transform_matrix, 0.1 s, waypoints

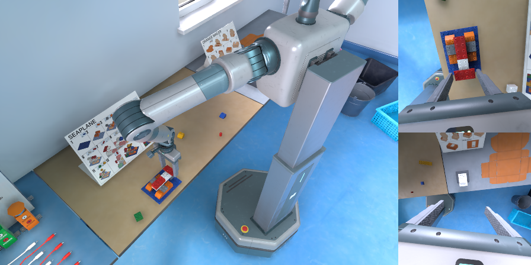R 414 -438 550, 0 0 -100, 0 -100 0, 128. L 223 513 72, 0 0 -100, 97 25 0, 73. Base. Camera -468 846 1168, 54 -40 -74, -59 -80 0
right matrix: 1.000 -0.001 -0.002 0.414 -0.001 -1.000 0.001 -0.438 -0.002 -0.001 -1.000 0.550; gripper: 0.128
left matrix: -0.246 0.969 0.003 0.223 0.969 0.246 -0.005 0.513 -0.005 0.002 -1.000 0.072; gripper: 0.073
base: 0.000 0.000 0.000

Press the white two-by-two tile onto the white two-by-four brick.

right matrix: 1.000 -0.001 -0.001 0.414 -0.001 -1.000 0.001 -0.438 -0.001 -0.001 -1.000 0.550
left matrix: -0.239 0.971 0.003 0.229 0.971 0.239 0.004 0.506 0.004 0.004 -1.000 0.088
